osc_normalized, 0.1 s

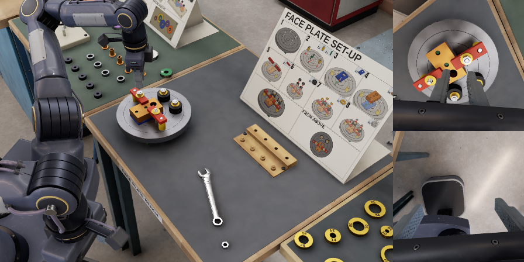R 398 -198 310, 0 0 -100, 0 -100 0, 110. L 182 447 170, 0 1 -100, -31 95 1, 26. Base. Camera 728 -518 1046, -25 66 -70, 94 35 -1

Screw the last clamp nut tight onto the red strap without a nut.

[-0.003, 0.001, 0.001, 0.000, 0.000, 0.000, -1.00, 0.040, -0.035, 0.002, 0.001, 0.001, 0.063, 0.48, 0.000, 0.000, 0.000]
